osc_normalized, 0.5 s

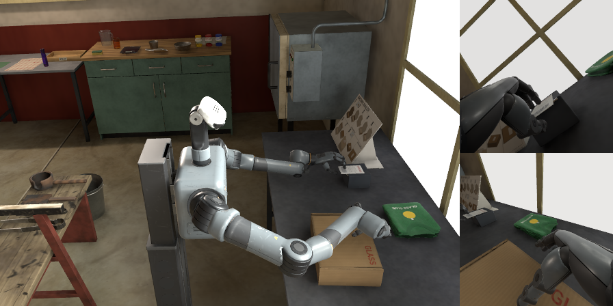R 678 4 116, -25 54 -81, 94 33 -6, 96, tips 17 -13 122, 29 104 124, 6 107 124, -18 107 121. L 683 532 83, 71 0 -70, -70 0 -71, 34, tips 17 -21 124, 26 -72 125, 6 -72 125, -15 -72 121. Base. Camera 192 -1305 1210, -3 87 -48, 100 1 -4

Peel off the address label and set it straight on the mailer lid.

[0.000, 0.000, 0.000, 0.000, 0.000, 0.000, -1.00, 0.000, 0.000, 0.000, 0.000, 0.000, 0.000, 0.000, 0.000, 0.000, 0.000, 0.000, 0.000, 0.036, -0.004, -0.003, 0.000, 0.000, 0.000, 0.30, 0.000, 0.000, 0.000, 0.000, 0.000, 0.000, 0.000, 0.000, 0.000, 0.000, 0.000, 0.000, 0.000, 0.000, 0.000]
